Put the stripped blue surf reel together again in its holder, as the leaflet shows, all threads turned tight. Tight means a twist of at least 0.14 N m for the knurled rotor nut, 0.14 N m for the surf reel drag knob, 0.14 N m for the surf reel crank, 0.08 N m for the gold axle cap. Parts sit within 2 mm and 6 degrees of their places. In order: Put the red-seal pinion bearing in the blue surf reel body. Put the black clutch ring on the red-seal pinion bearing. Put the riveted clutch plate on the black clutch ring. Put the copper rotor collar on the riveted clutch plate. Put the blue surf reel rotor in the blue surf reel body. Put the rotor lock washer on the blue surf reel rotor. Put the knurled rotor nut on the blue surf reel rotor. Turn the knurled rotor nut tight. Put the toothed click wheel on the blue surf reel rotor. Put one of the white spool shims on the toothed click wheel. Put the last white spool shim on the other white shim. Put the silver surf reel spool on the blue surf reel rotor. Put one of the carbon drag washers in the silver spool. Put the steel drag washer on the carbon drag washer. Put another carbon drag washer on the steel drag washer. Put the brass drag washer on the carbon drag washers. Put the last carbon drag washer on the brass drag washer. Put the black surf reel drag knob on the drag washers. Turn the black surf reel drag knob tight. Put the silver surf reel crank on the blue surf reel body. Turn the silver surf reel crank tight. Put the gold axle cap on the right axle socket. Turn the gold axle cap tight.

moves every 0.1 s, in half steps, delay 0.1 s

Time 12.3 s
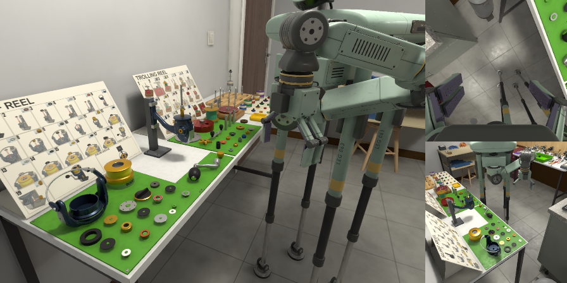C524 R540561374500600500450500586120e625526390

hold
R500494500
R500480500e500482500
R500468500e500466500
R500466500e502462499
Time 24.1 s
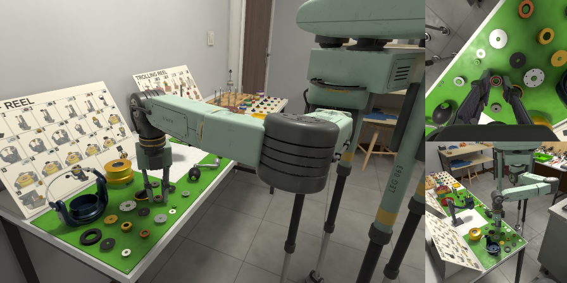C524 R463600389500600500405499469024e527536325

hold
R500500500500500500494
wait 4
R500488500
R500472500
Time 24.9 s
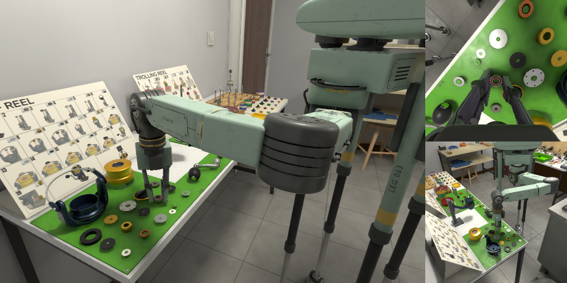C524 R463600389500600500405499469023e527536325

R501446502
R502426510
R506414528
R511406548
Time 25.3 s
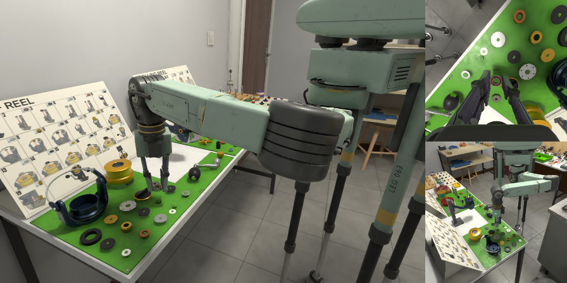C524 R463590389499600500405499469023e528531326

R513406558
R514408559
R515408561
R515410561
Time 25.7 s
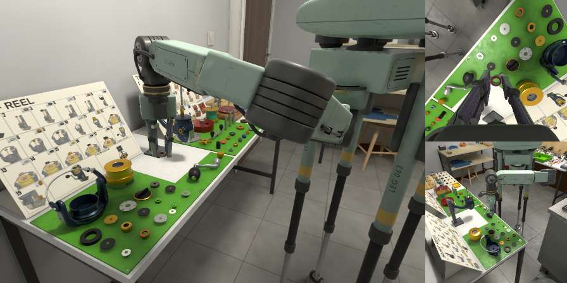C524 R466569401499600500405499469023e524520333

R513410562502498499500
R513410562e476458548
R517412565e464476552
R517414569e462478557
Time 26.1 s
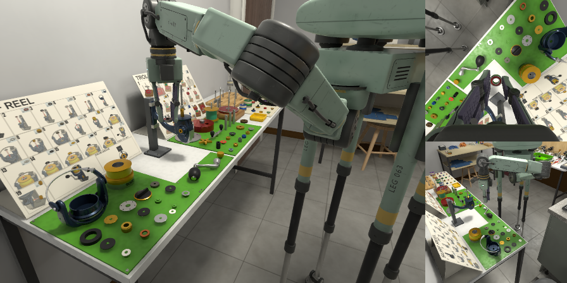C524 R469549414500600500405500468023e520510343

R518430578
R521446587e467474571
R521466587e459494568
R519484579500500500500e464496561
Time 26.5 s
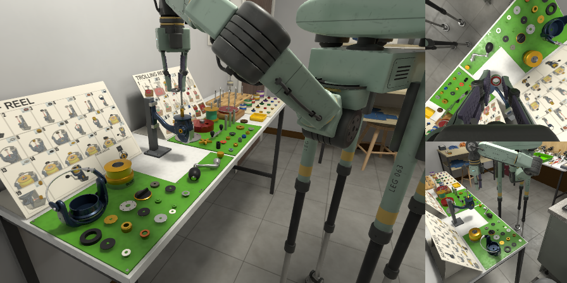C524 R473533431500600500405500468023e513504356

R512496554
R508500532
R502502514
R502500508
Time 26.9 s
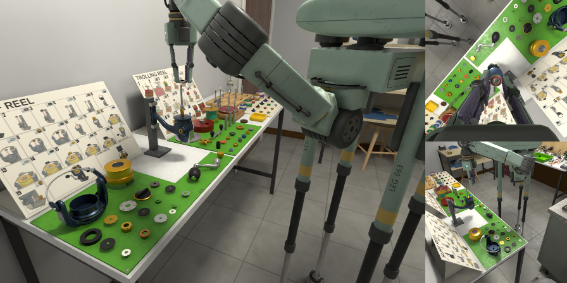C524 R476531444500600500405500468023e508503366

hold
R501500502
hold
hold
